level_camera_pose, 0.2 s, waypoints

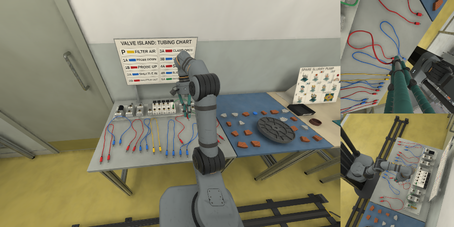R 106 477 483, 14 93 -35, 97 -20 -13, 14. Base. Head -5 44. Camera 631, 0 69 72, 100 0 0
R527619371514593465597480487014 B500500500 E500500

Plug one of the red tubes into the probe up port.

R527617377508597478597488481000
